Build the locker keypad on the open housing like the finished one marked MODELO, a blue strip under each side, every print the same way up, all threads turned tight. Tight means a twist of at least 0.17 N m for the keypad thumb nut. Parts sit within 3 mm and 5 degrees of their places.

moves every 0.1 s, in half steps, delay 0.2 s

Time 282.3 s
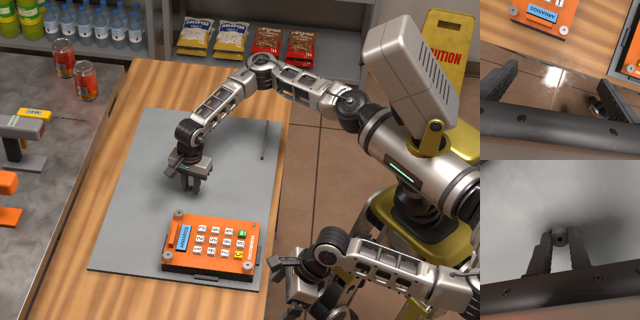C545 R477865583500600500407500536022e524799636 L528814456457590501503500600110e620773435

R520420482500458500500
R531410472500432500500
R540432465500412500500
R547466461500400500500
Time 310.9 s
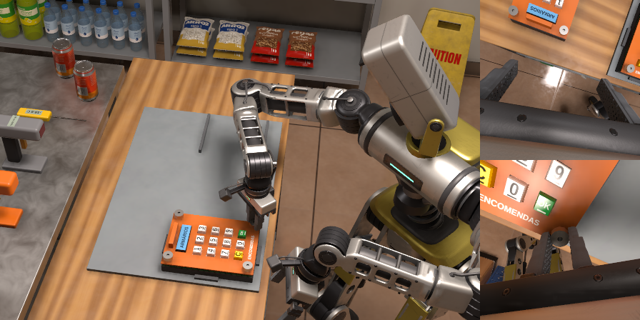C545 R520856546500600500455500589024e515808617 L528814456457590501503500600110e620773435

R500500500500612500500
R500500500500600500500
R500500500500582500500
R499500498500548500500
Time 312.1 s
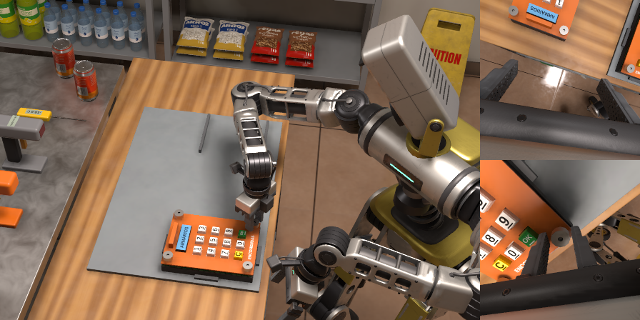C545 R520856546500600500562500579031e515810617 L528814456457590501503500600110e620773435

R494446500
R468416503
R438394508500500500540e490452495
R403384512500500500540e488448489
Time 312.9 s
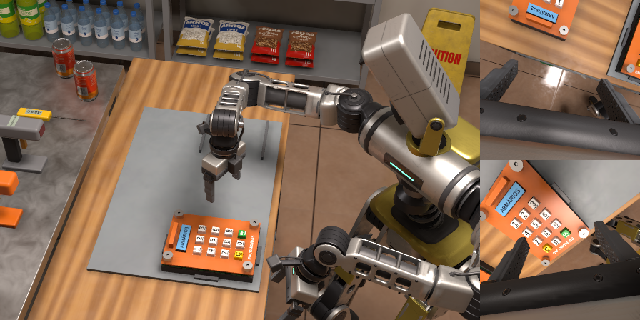C545 R496822549501600500562500578104e512798614 L528813456457590501502500600110e620772435

R440474507e497468484
R470496503e501484496
R490502501e499496498
Re500500500
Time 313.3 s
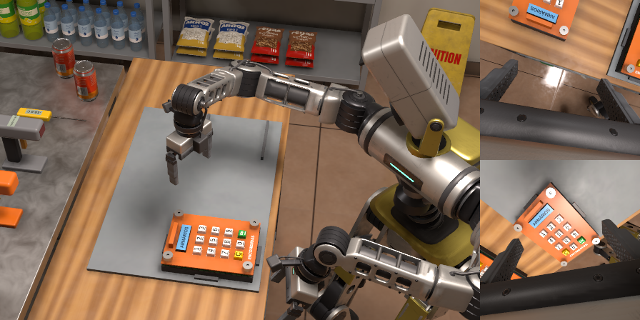C545 R478811551501600500562500578109e510786609 L528813456457590501503500600110e620772435

hold
hold
hold
hold
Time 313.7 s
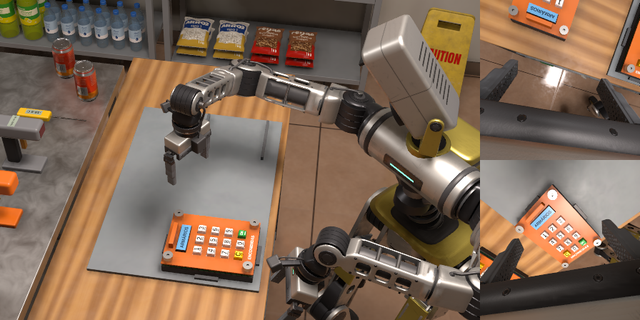C545 R478811551500600500562500578109e510785609 L528814456457590501503500600110e620772435

hold
hold
hold
hold
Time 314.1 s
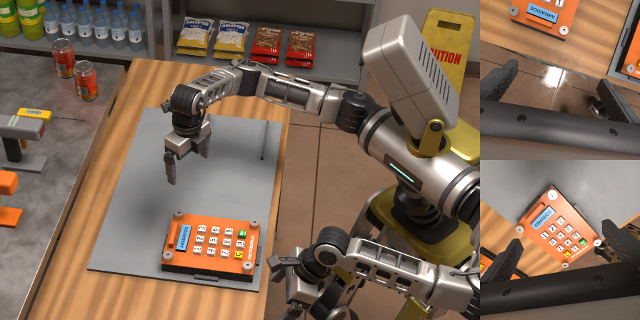C545 R478811551500600500562500578109e510785609 L528814456457590501503500600110e620772435

hold
hold
hold
hold
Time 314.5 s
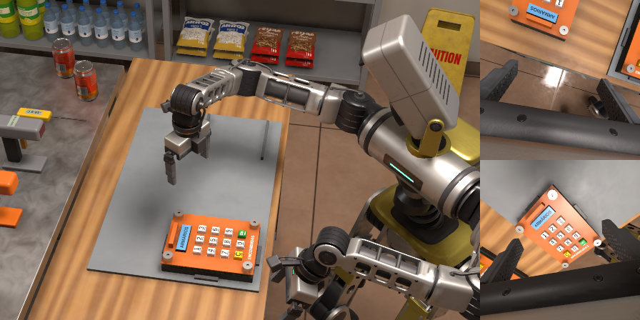C545 R478811551500600500562500578109e510785609 L528814456457590501503500600110e620772435

done
